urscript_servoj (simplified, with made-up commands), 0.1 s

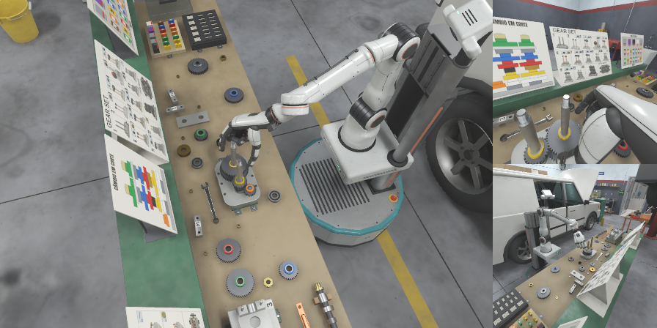R joints -14 -7 112 -46 44 80, 646 95 940, 35 32 -88, 68 -74 0, 67, tips 21 6 177, 21 126 178, 9 62 106, -14 57 94, -31 55 85. Torso joints 286. Base. Camera 824 801 2060, -15 -50 -85, -96 28 1
servoj([-0.2459, -0.1167, 1.9582, -0.8013, 0.7750, 1.3945])
rq_move(130)
set_thumb([0.021, 0.006, 0.177])
set_index([0.021, 0.126, 0.178])
set_middle([0.009, 0.062, 0.106])
set_ring([-0.014, 0.057, 0.094])
set_little([-0.031, 0.055, 0.085])
set_torso([0.286])
set_base([0.000, 0.000, 0.0000])

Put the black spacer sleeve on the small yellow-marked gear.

servoj([-0.2202, -0.1510, 1.9757, -0.8813, 0.8607, 1.4763])
rq_move(131)
set_thumb([0.021, 0.007, 0.177])
set_index([0.021, 0.125, 0.178])
set_little([-0.030, 0.056, 0.084])
set_base([0.000, 0.000, 0.0001])
